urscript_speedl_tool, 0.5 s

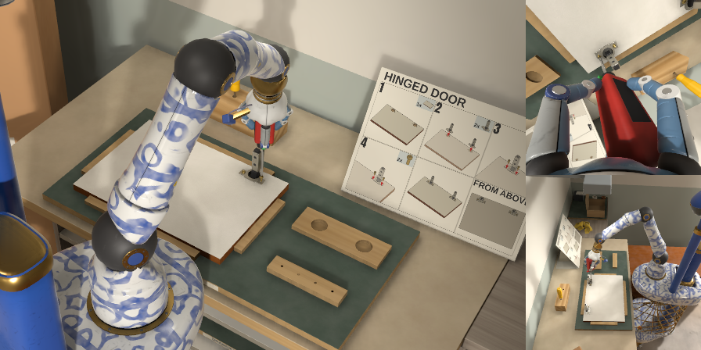R 54 1222 1458, -1 95 32, 0 -32 95, 42, tips 0 -27 145, 25 16 145, -26 17 145. Base. Camera 1411, 3 68 73, 100 -4 0

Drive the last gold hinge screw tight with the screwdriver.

speedl(in_tool([0.001, -0.004, 0.012, 0.00, 0.00, 0.00]), a=5)
rq_move(206)
set_thumb([0.000, 0.000, 0.000])
set_index([-0.001, 0.002, 0.001])
set_middle([0.000, 0.000, 0.000])
set_base([0.000, 0.000, 0.000])
